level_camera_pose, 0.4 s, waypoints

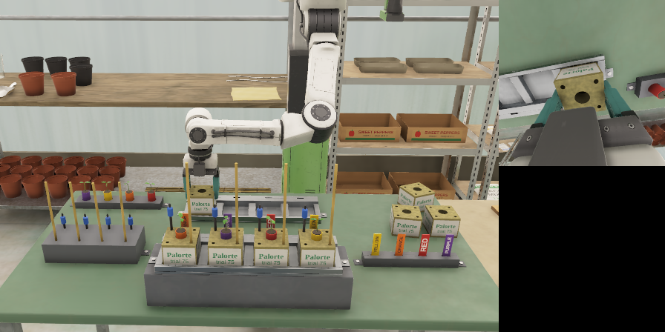R -142 667 1278, 0 100 0, -100 0 3, 75. Base. Camera 738, 0 41 91, 100 0 0
R464667569500600500400500503075 B500500500

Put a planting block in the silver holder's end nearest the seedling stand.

R465670569500600500400500503071
